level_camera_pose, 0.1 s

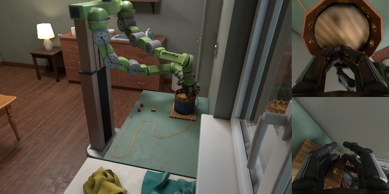R 343 705 1329, 55 40 -73, 18 -91 -36, 13, tips 18 -15 146, 18 15 147, -18 15 146, -18 -15 147. L 294 704 1292, 19 98 11, -51 1 86, 0, tips 18 5 147, 18 -5 147, -18 -7 147, -18 8 147. Base. Camera 1638, 0 49 87, 100 0 0
R586676582555540427518409464013t500500500i500500500m500500500r500500500 L574676573519598511449501586000t500500500i500500500m500500500r500500500 B500500500

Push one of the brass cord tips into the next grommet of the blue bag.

R586676582555540426518409464013r500499500 L574677574519597512449500586000t500489495i500516492m500514493r500486494
